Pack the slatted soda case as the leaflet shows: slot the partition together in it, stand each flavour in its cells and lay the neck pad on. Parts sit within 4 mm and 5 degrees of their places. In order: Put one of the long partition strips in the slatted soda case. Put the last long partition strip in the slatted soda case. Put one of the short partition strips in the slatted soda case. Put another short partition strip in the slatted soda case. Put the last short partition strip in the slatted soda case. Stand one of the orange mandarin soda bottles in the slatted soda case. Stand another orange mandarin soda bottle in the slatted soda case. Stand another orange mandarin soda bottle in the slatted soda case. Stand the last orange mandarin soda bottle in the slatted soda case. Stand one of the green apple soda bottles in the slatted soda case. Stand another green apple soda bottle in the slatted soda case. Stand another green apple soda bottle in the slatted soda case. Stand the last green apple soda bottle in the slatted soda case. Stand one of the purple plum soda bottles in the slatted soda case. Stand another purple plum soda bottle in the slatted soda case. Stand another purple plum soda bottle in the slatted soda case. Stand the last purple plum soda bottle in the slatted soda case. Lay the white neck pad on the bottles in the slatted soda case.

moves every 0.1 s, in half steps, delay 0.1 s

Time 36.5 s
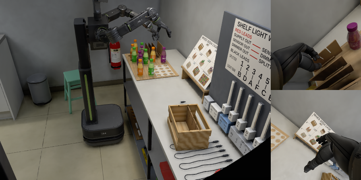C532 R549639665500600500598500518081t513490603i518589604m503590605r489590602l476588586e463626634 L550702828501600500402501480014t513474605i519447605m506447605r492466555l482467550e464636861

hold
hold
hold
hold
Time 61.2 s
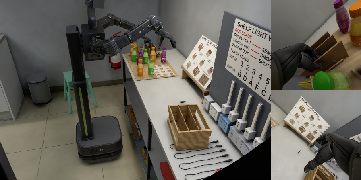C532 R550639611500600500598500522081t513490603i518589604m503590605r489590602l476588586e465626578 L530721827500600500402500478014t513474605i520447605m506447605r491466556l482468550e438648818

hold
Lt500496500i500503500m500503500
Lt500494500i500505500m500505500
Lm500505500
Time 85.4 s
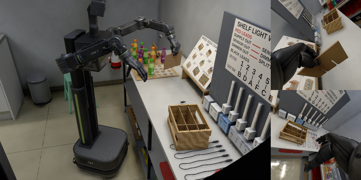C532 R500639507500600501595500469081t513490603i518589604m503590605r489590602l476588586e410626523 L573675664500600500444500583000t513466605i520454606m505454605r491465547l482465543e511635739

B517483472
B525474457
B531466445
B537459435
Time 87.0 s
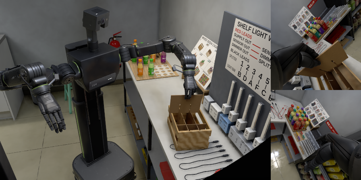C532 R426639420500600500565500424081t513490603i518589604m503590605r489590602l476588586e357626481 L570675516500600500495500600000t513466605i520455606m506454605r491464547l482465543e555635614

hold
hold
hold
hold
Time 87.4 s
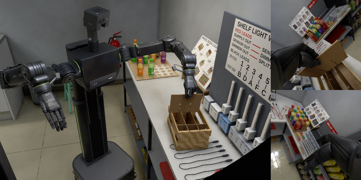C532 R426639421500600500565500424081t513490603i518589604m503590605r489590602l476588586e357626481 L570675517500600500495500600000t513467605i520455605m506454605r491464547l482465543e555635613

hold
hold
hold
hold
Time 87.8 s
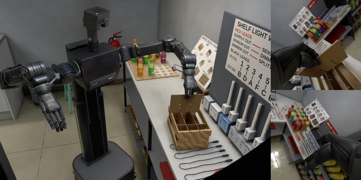C532 R426639421500600500565500424081t513490603i518589604m503590605r489590602l476588586e357626481 L570675517500600500495500600000t513467605i520455605m506454605r491464547l482465543e555635613

hold
hold
hold
L518514519498498493500
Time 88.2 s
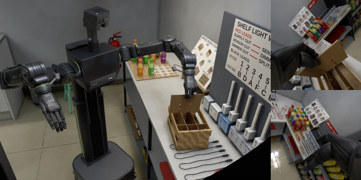C532 R426639421500600500565500424081t513490603i518589604m503590605r489590602l476588586e357626481 L570675517500600500495500600000t513467605i520455605m506454605r491464547l482465543e555635613

L535530533496496486500
L540548537494496485500
L529554531496496489500
L518548519498498493500
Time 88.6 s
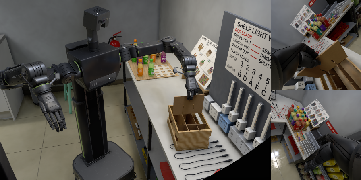C532 R426639421500600500565500424081t513490603i518589604m503590605r489590602l476588586e357626481 L576682521507600497493503600000t513467605i520455605m506454605r491464547l482465543e555638619

L507538511
L500526503
L496520502499500502500
L499518502499500504500
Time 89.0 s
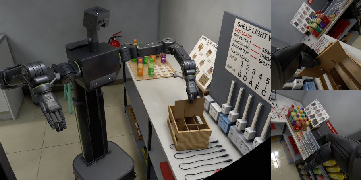C532 R426639421500600500565500424081t513490603i518589604m503590605r489590602l476588586e357626481 L577688522508600497493504600000t513467605i520455605m506454605r491464547l482465543e555641619

L505518504499500507500
L510522503500500510500
L510522503500500510500t502488496i499506498
L509514502
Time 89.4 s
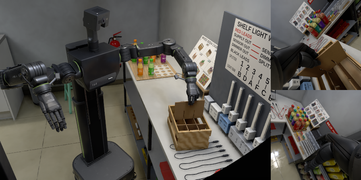C532 R426639421500600500565500424081t513490603i518589604m503590605r489590602l476588586e357626481 L578692522503600497492504600000t513467605i520454606m506454605r491464547l482465543e556642619

L503506503
hold
hold
hold
L499520502
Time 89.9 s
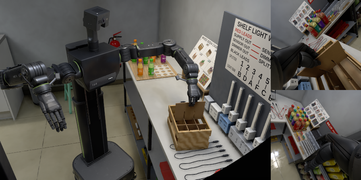C532 R426639421500600500565500424081t513490603i518589604m503590605r489590602l476588586e357626481 L578692523502600497492504600000t513466605i520454606m506454605r491464547l482465543e556643618

L499540502499502502500e502508491
L499558502500502503500
L499562502
L497564503
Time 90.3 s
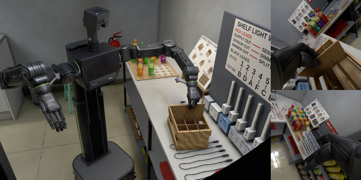C532 R426639421500600500565500424081t513490603i518589604m503590605r489590602l476588586e357626481 L578699522501600497493503600000t513466605i520454606m506454605r491464547l482465543e556645617

L497568503
L497574503
L499578502
L499572502
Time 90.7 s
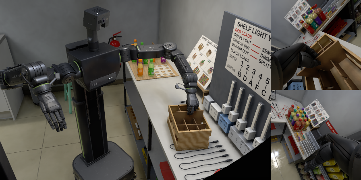C532 R426639421500600500565500424081t513490603i518589604m503590605r489590602l476588586e357626481 L578712522500600497493503600000t513466605i520454606m506454605r491464547l482465543e556650615

L499558502
L499536502
hold
hold
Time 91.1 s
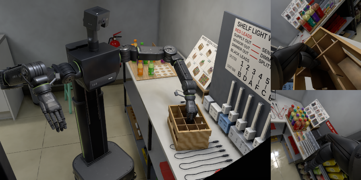C532 R426639421500600500565500424081t513490603i518589604m503590605r489590602l476588586e357626481 L578721522500600497493503600000t513466605i520454606m506454605r491464547l482465543e557653614

hold
Lt501494498i499503499m499503499
L500498503t501500500i500501500m500501500
L500496503t500501500i500499500m500499500e501494496
L499490502t500501500i500498500m500498500e501488496
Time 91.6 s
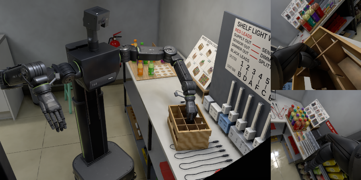C532 R426639421500600500565500424081t513490603i518589604m503590605r489590602l476588586e357626481 L578721522500600497493503600002t513468605i520454606m506454605r491464547l482465543e557653614

L500466500500496500500t500502500i500497500m500497500
L500438497500490500500t500502500i500497500m500497500
L501422496500478500500t500506500i500495500m500494500r500501503l500501502
L500420490502468501500t500505499m500496500l501502503
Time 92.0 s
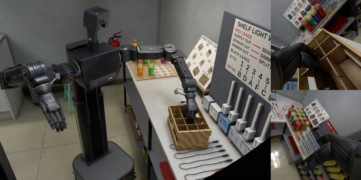C532 R426639421500600500565500424081t513490603i518589604m503590605r489590602l476588586e357626481 L578713522501600497488503599008t513471605i520450606m506450605r491464547l482465543e557648615

L503436487502460501500r500502506l500502505
L503452484503456500500t499501499r500500503
L504468485503456500500r500500503l500500503
L504478485502456501500r500500502
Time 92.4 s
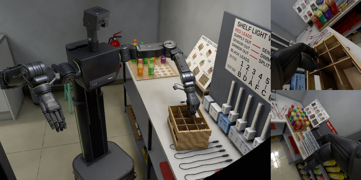C532 R426639421500600500565500424081t513490603i518589604m503590605r489590602l476588586e357626481 L579704519501600499464502593014t513474604i520447606m506447605r492465552l482467548e556643614

L503484487502456501500l501500501e499480469
L503488487500458500500r500500502l501500501
L503492490501462498500
L502496491500468500500r500500501l500500501
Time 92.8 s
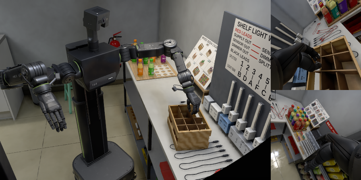C532 R426639421500600500565500424081t513490603i518589604m503590605r489590602l476588586e357626481 L580702517501600499442501581014t512474604i520447606m506447605r492465555l482467549e556640609

L501498496502480501500r500501501
hold
hold
hold
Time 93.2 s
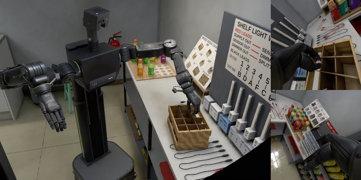C532 R426639421500600500565500424081t513490603i518589604m503590605r489590602l476588586e357626481 L580702516500600500435500576014t512474604i520447606m506447605r492466556l482467550e556640607

B500500501
B495504507
B487512519
L501498506498500499500i500500499 B478521532
B470528545
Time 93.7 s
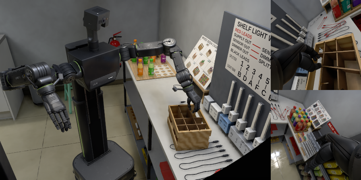C532 R434640426500600501568500427081t513490603i518589604m503590605r489590602l476588586e363626484 L583702529500600501431500573014t512474604i520447606m506447605r492466556l482467550e555640621

B462534556
B455539564
B451542570
B449543573
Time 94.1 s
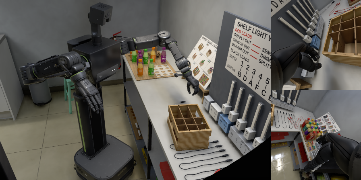C532 R463639455500600500580500441081t513490603i518589604m503590605r489590602l476588586e382626498 L591702582500600500419500559014t512474604i520447605m506447605r492466556l482467550e547640666

L496498502 B449543574
B451542571
B455539565
B461534557
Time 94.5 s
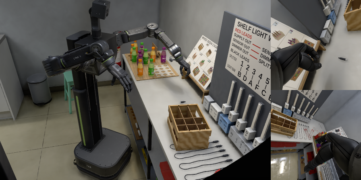C532 R488638492500600500591500458081t513490603i518589604m503590605r489590602l476588586e400626517 L588702643500600500409501541014t512474604i520447605m506447605r492466556l482467550e527640716

B468528547
B476521535
B486513521
B495507510
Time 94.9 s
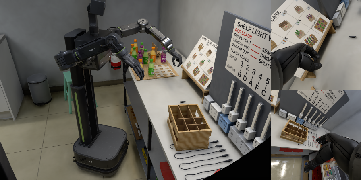C532 R498638514500600500595500468081t513490603i518589604m503590605r489590602l476588586e408626528 L580702674501600500405501531014t512474604i520447605m506447605r492466556l482467550e513640739

B498509510
B497518520
B495531534
B493542547
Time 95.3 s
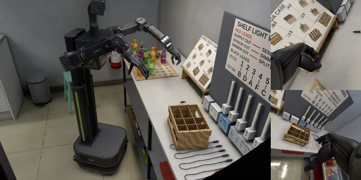C532 R507640522500600501596500474081t513490603i518589604m503590605r489590602l476588586e416626535 L580701688501600501403500526014t512474604i520447605m506447605r492466556l482467550e509640752

B490552557
B488559565
B487563570
B486565574
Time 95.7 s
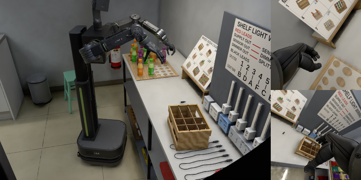C532 R532639569500600500600500492081t513490603i518589604m503590605r489590602l476588586e440626562 L574702745500600500400500508014t512474604i520447605m506447605r492466556l482467550e492640792

B485565574
B486563571
B488558565
B490552557
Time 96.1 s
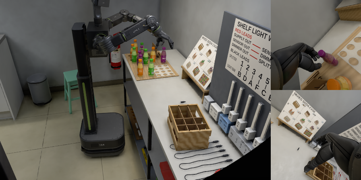C532 R549638622500600500599500512081t513490603i518589604m503590605r489590602l476588586e461626596 L553702802501600500401501487014t512474604i520447605m506447605r492466556l482467550e464640832

B492543548
B494532536
B496519522
B499508509
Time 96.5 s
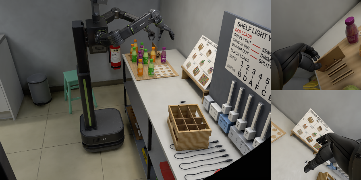C532 R553638652500600500597500523081t513490603i518589604m503590605r489590602l476588586e469626616 L538702832501600500403500476014t512474604i520447605m506447605r492466556l482467550e446640851

hold
hold
hold
hold
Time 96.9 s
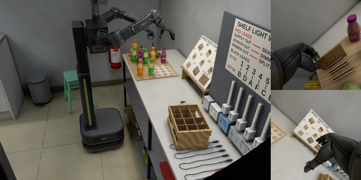C532 R554639650500600500597500523081t513490603i518589604m503590605r489590602l476588586e469626616 L538702831500600501403500476014t512474604i520447605m506447605r492466556l482467550e446640851

hold
hold
hold
L503502497
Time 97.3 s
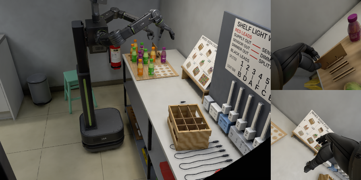C532 R554639651500600500597500524081t513490603i518589604m503590605r489590602l476588586e469626616 L538702832500600500403500476014t512474604i520447605m506447605r492466556l482467550e446640851

L520522498500502500500
L541546497
L557568497500504500500
L559580496500504500500
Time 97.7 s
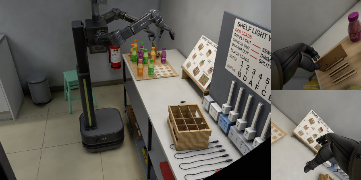C532 R554639651500600500597500523081t513490603i518589604m503590605r489590602l476588586e469626616 L544708831500600500403500477014t512474604i520447605m506447605r492466556l482467550e452643848

L542578495
L521568499
L504544501
hold
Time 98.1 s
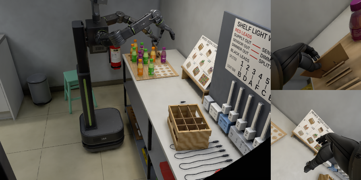C532 R554639651500600500597500523081t513490603i518589604m503590605r489590602l476588586e469626616 L550720830499600500402499479014t512474604i520447605m506447605r492466556l482467550e458650844

hold
L497500500
hold
Lt500498500i500502500m500503500
Lt500496500i500504500m500505500
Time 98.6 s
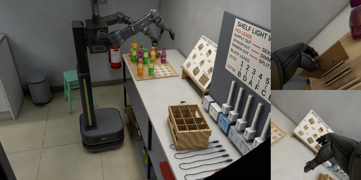C532 R554639651500600500597500523081t513490603i518589604m503590605r489590602l476588586e469626616 L550721830500600500402500479013t512474604i520448605m506448605r492466556l482467550e458650844

Lm500505500
Lt500496500i500504500m500505500
Lt500496500i500504500m500506500
Li500504500m500506500
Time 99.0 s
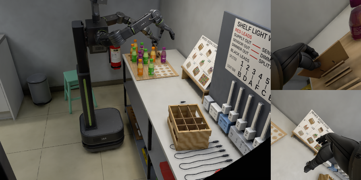C532 R554639651500600500597500524081t513490603i518589604m503590605r489590602l476588586e469626616 L550721830500600500402500478003t513469604i520452605m506454606r492466556l482467550e458650844

Lt500499500i500504500m499501499
Lt500501500i500504500m499500499
Lt500496499i499500500m499504499
Lt501491497i499502499m500506498r500500498l500500499
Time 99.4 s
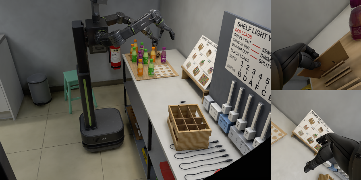C532 R554639651500600500597500523081t513490603i518589604m503590605r489590602l476588586e469626616 L550721830500600500402500478002t512470605i520456606m505455605r492466556l482467550e458650844

Lt501488496i499502498m500507497l501500498
Li499503498r500500497
Ll501500498
Li499503499m499507497r500500498l501500498
Lr500500498
Lr500500498l500500498
hold
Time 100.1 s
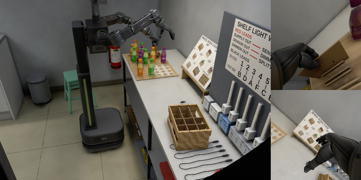C532 R554639651500600500597500524081t513490603i518589604m503590605r489590602l476588586e469626616 L550721830500600500402500479000t513468604i519455605m506456606r492467551l482467546e458650844

Lr500500498l500500498
hold
hold
Lr500499498l500499499
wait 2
Re503496503 L499484502e503488497
L499466502e497478500
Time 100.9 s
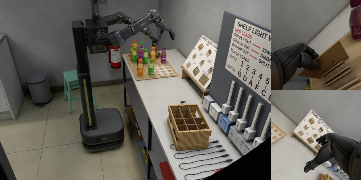C532 R554639651500600500597500523081t513490603i518589604m503590605r489590602l476588586e469626616 L550720830500600500402500478000t513468604i519455605m506456606r492466548l482466544e458650844

L499436502t501490497i500502500m498508496r500499499l500499499e492466504
L497410500e487462507
L497386500e488452506
L496374499499502502500e486450504
